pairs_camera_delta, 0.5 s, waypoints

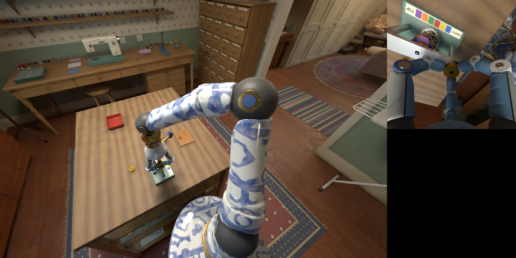R -149 156 658, 1 70 72, 43 65 -63, 24, tips 0 -20 133, 17 10 133, -18 10 133. Base. Camera 719, 0 -70 -72

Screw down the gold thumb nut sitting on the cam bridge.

position x=+0 y=+2 z=+0 rotation rx=+0.1 ry=+7.6 rz=+8.2 grip=-17 thumb thumb_x=+0 thumb_y=+4 thumb_z=-3 index index_x=-7 index_y=-4 index_z=-4 middle middle_x=+7 middle_y=-4 middle_z=-4 | base forward=+0 left=+0 turn_left=+0.0
